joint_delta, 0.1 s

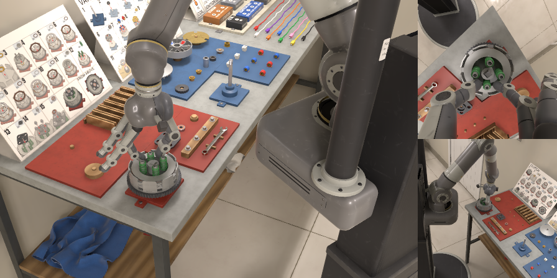R joints -15 34 25 124 -35 29 -22, 403 279 98, 0 5 -100, 22 97 5, 24, tips 0 -25 176, 30 119 162, 0 22 178, -30 114 166. Torso joints 872. Base. Camera -438 689 862, 65 -45 -61, -57 -82 1

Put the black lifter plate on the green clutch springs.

R500500500500500500500499t500500500i500505496m500500500r500510492 B500500500
